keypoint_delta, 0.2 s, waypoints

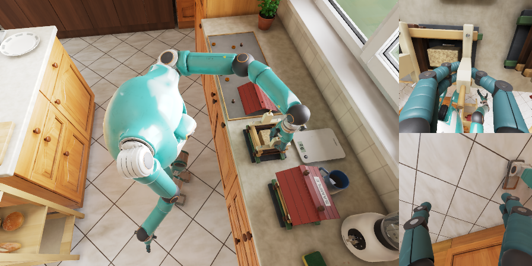R -291 1452 103, 1 100 0, 19 0 98, 126, tips 0 -75 146, 12 74 147, -12 74 147. L 330 828 431, -1 100 7, 14 7 -99, 12, tips 0 15 145, 12 -14 146, -12 -14 146. Base. Camera 1866, 0 86 50, 100 0 0

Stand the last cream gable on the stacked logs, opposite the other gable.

R500500500i500500500m500500500 L500500500498499511501500488t500501500i500499500m500499500 B500500500
